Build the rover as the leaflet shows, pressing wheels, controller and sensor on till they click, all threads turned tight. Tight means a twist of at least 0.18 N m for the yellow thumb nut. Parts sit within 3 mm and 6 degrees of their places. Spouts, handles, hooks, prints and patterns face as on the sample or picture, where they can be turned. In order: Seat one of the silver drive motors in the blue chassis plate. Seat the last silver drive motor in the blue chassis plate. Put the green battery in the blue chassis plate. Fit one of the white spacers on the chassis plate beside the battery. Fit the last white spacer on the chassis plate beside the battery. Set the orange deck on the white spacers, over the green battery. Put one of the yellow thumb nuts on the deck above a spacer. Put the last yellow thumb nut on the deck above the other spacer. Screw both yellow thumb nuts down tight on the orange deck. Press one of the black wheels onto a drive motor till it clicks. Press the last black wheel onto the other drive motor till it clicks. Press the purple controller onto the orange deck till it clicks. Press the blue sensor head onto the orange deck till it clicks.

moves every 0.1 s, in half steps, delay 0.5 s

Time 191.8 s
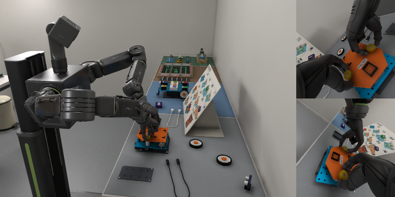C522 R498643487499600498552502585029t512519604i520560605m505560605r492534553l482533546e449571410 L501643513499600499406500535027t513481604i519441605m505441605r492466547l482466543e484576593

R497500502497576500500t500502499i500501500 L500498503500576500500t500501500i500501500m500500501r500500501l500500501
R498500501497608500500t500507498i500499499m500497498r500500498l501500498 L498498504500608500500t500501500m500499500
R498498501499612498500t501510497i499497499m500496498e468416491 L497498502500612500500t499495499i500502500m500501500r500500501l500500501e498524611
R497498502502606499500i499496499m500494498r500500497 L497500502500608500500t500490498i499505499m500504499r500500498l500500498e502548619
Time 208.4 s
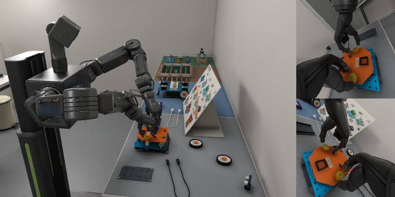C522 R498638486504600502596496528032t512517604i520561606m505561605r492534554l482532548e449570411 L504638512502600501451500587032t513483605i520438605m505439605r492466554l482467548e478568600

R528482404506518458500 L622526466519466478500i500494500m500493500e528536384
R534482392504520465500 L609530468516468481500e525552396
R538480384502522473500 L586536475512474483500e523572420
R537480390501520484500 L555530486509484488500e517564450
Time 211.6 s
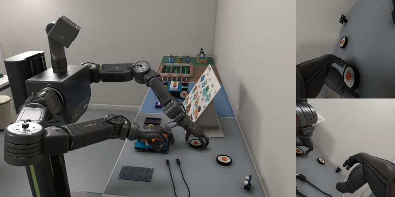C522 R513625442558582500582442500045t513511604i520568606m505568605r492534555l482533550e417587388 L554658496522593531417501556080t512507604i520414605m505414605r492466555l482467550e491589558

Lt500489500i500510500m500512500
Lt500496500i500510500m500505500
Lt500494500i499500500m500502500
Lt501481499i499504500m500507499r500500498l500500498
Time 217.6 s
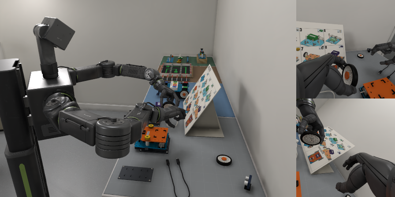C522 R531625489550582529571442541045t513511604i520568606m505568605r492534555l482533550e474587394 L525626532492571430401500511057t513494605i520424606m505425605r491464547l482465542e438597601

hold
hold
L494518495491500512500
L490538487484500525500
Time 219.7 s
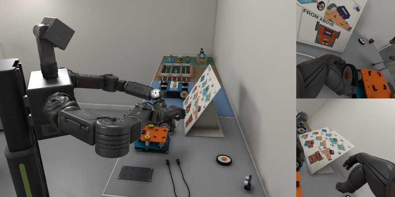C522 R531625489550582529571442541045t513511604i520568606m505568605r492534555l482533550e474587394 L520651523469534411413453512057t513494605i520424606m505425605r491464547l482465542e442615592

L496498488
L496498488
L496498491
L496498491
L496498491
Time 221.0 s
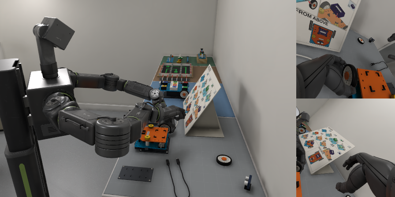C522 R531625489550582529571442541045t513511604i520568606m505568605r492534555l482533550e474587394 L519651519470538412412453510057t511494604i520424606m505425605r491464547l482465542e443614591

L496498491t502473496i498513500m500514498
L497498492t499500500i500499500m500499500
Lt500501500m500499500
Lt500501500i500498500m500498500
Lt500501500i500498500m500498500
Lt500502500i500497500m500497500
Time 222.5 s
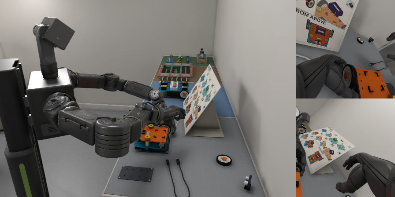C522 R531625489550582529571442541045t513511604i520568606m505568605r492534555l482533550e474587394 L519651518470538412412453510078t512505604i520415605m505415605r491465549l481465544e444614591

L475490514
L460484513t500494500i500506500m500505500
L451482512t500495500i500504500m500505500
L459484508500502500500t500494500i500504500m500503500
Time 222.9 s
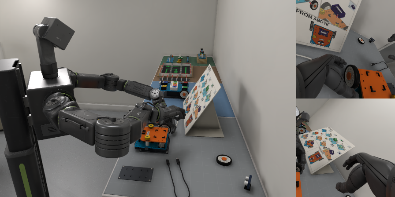C522 R531625489550582529571442541045t513511604i520568606m505568605r492534555l482533550e474587394 L520651521470538412412453510077t513505604i520416605m505416605r492466554l482467549e443614591

L473488500t500483500i499509501m500508500r500500498l500500499
L487494492t500500501i500501500m500502500r500501500l500501500
L494498485t500504500i500498500
L494498482r500500501e508494494
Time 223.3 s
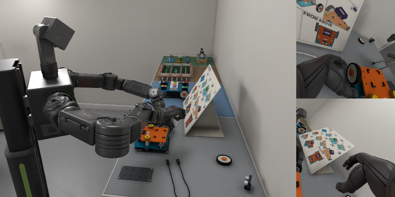C522 R531625489550582529571442541045t513511604i520568606m505568605r492534555l482533550e474587394 L517650523470538412412453510065t513499604i520422605m505421605r492466555l482467550e440613595

L493498480
L492500476
L493500470i501498500
L492500466i502498500
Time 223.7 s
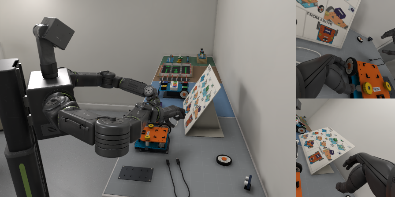C522 R531625489550582529571442541045t513511604i520568606m505568605r492534555l482533550e474587394 L511648524469538413412453511048t513488605i520429606m505427605r492466555l482467549e437612599

L491502462
L490502460i503498501
hold
L490504470i505497501
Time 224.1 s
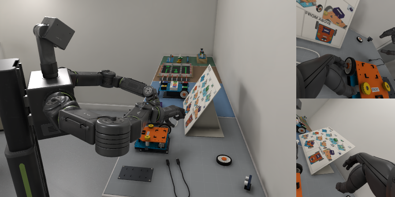C522 R531625489550582529571442541045t513511604i520568606m505568605r492534555l482533550e474587395 L511647523470538412412454510057t513496605i519426605m505426605r492466555l482468550e438611599

L492504483i506497502
L495504496
L497504510
L500502513i506496500
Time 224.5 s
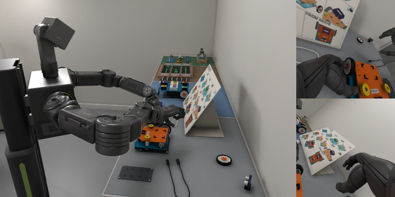C522 R530625490550582529571442541045t513511604i520568606m505568605r492534555l482533550e474587395 L511647522473538412411454508057t513496604i517427604m505426605r492466556l482468550e438610599

L501502514
L510504513t500507500i503491499m500493500
L522508506t500509500i498492499m500491500
L536512498i496495499
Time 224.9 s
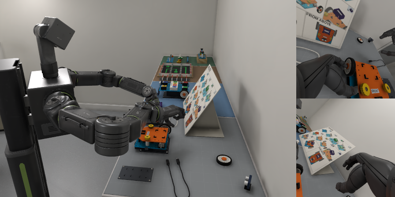C522 R530625489550582529571442541045t513511604i520568606m505568605r492534555l482533550e474587394 L511647522472539412412454508057t513496604i518427606m505426605r492466556l482468550e438610599

L543514490
L536514488
L520508487
L505502484
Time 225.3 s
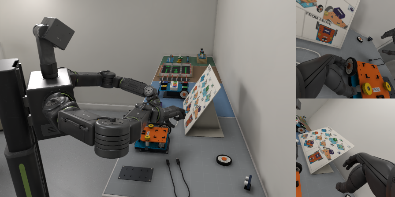C522 R531625488550582529571442540045t513511604i520568606m505568605r492534555l482533550e474587394 L512648524470538413412453510059t513496604i524423606m505425605r492466556l482468550e437612599

L496498478e507494492
L494498475
L493498478
L494498485
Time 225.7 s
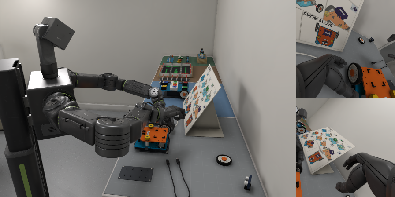C522 R531625489550582529571442541045t513511604i520568606m505568605r492534555l482533550e474587394 L518650524469538413412453511076t513505604i520416605m505417605r492466556l482468550e442614593

L495498494
hold
hold
Lt500495500i500507500m500505500
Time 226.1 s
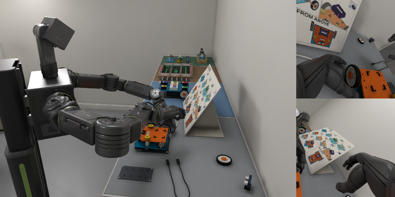C522 R531625489550582529571442541045t513511604i520568606m505568605r492534555l482533550e474587394 L519651520469538413412453511076t513505604i520416605m505417605r492466556l482468550e443614591

hold
Lt500495500i500506500m500505500
Lt500495500i500502500m500505500
Lt500497500i500502500m500501500
Lt500487501i499509501m500506500r500500499l501499499
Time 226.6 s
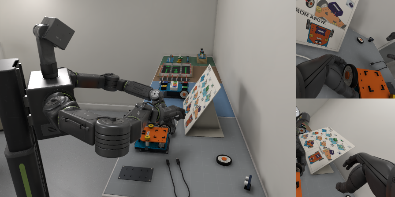C522 R531625489550582529571442541045t513511604i520568606m505568605r492534555l482533550e474587395 L519651518469538413412453511076t513505604i520416605m505417605r492466556l482468550e444614591

Lt501472497i499517500m500513498r500500497l501499498
Lt502463493i499521499m500518497
Ll500500498
L498498504i498522498m500517497r500500498l500500498
L499498506t502470495i498520499m500515498r500500498
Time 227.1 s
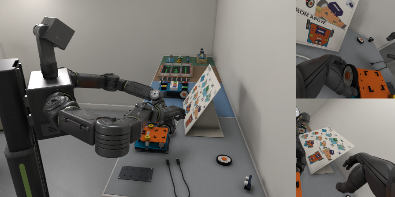C522 R531625489550582529571442541045t513511604i520568606m505568605r492534555l482533550e474587394 L519651518469538413412453511062t513497605i520423605m505424605r492466556l482468550e444614590

L500498510t502474496i498517499m500513498r500500498l501499498
L500498510t501477497i498515499m500511499r500500498
Lt501478497i499514499m501509499r500500498l500500498
Lt501480498i499513500m501508499r500500498l500500498
L498498507t501481498i499512500m501507499r500499498
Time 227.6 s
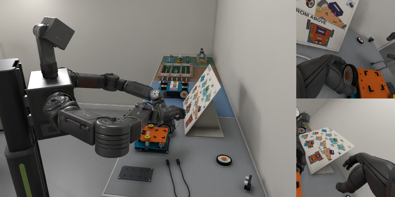C522 R531625489550582529571442541045t513511604i520568606m505568605r492534555l482533550e474587394 L519651518469538413412453511056t513494605i521424605m505426605r492466553l482467547e444614591

Lt501483499i498511500m500506499l500499499
Lt500484499i498511500
Lt500489500i499508500m500505500
Lt500496500i500503500m500502500
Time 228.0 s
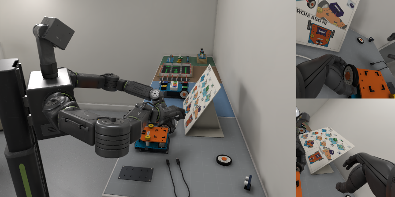C522 R531625489550582529571442541045t513511604i520568606m505568605r492534555l482533550e474587394 L519651519469538413412453511057t513495605i521425605m505426605r492466549l482466544e444614591

Lt500501500i500499500m500499500l500501500
Li500499500m500499500
Lt500501500i500498500m500498500
Lt500502500i500498500m500497500
Lt500505500i500495500m500493500r500500501l501500501
Lt500507500i499495500m500493500r500500503l500500503
Li499496500r500501503l500501503
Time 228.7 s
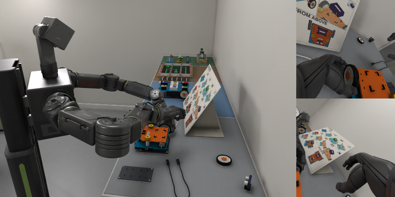C522 R531625489550582529571442541045t513511604i520568606m505568605r492534555l482533550e474587395 L519651519469538413412453511059t513496605i521424605m505426605r492465548l482465543e443614591

Lt499503500r500501505l500501504
R502500499t500497500i499502500m500502500 L498498504m500499500
R524508485496500495500t500492500i499508500m500508500 L499494528502500493500r500500503l500500503
R550520467493502490500t500487500i500513500m500513500 L498490557506500485500
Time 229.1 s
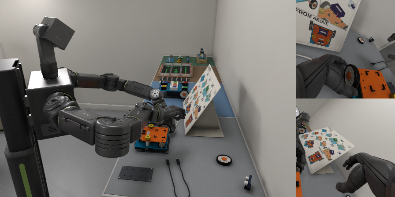C522 R531625489550582529571442541045t513511604i520568606m505568605r492534555l482533550e474587395 L519651520469538413412453511066t513499605i521420605m505422605r492465548l482466543e443614591

R577530450489502488500t500485500i500515500m500515500 L488478574512500476500r500500501
R594536439483502490500t500489500 L474468579518500467500t500499500i500503500m500502500
R604538435474502499500 L464458575521500462500t500494500i500508500m500508500e440464573
R606540435468502507500 L456452571523498460500t500490500i500512500m500512500e432456573
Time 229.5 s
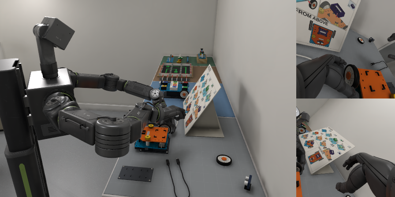C522 R531625489550582529571442541046t513510604i520568606m505568605r492534555l482533550e474587394 L519651520469538413412453511076t513505605i520416605m505417605r492466553l482467548e443614591

R598534441464502515500m500501500e532482536 L452450569524496462500t500491499i500511500m500512500
R590528447460502520500e534474542 L448448567524496462500t500492499i500504500m500505500
R578524457461500524500e538472551 L448448567527494462500t500500499
R570520463459498526500e544472562 L446448565528494464500t501486499i499509499m500508498
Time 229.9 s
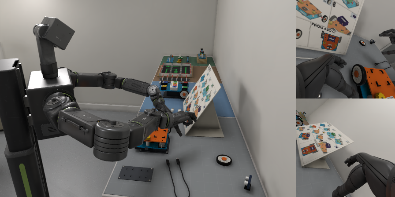C522 R543630481554581524568441544078t513494604i520585606m505584606r492534555l482533550e473589393 L518648530474546415407464508075t512505605i520417605m505417605r492466555l482467550e438612598

R562518466459498526500e544480565 L446446565529492466500t500498500i500502500m500503500
R557520470459496526500e543492568 L444446565529490468500t500488499i500505499m500506499
R548526474464496525500e542508566 L442446566529488468500t500503500i501498500m500498500
R538530481470496520500e537512562 L442444566530486470500i500499500m500498500
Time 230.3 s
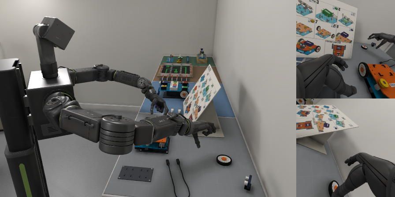C522 R560637470548587506572456553080t513493604i520585606m505586605r492534555l482533550e477587398 L511641543489563423401486502051t513493605i520430605m505430605r492466555l482467550e425604611

R522524489480498513500 L442444569531484472500
R509512496 L442444569534482475500
L441444572535480476500
R497498500500500500500 L441442572536478478500
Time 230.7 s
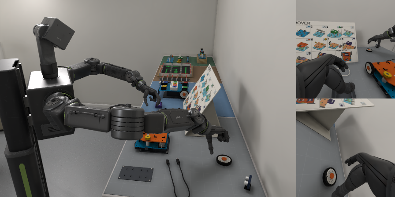C522 R570641464536592488576479561080t513493604i520585606m505586605r492534555l482533550e484583408 L504633553506574433400505497041t513487604i520434605m505434605r492466555l482467550e410596619

L440442573534476479500
L441440574534474482500
L439440576534474485500
L438440577534472489500
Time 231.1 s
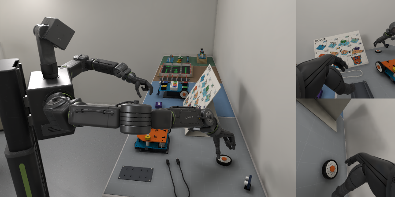C522 R577646460525593473576498565080t513493604i520585606m505586605r492534555l482533550e489584416 L494623567528583451404526490044t513489604i520433605m505433605r492466555l482467550e394592624

L439440578536470491500
L440442577534470492500
L446446571530472493500
L453454560526476495500
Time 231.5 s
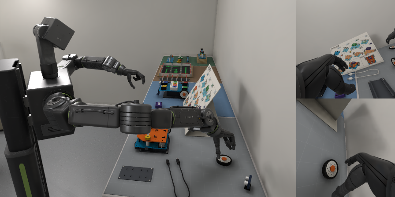C522 R577646460525593473576498565080t513493604i520585606m505586605r492534555l482533550e489584416 L484613581544586474410541484044t513489604i520433605m505433605r492466555l482467550e378592624

L469470538518484497500
L484484519
hold
hold
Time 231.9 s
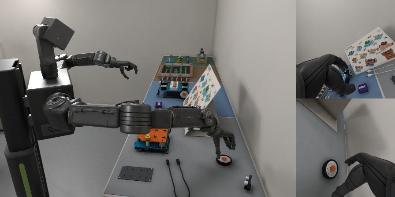C522 R577646460525593473576498565080t513493604i520585606m505586605r492534555l482533550e489584416 L474603595552585500417551479044t513489604i520433605m505432605r492466555l482467550e365592622

hold
hold
hold
hold
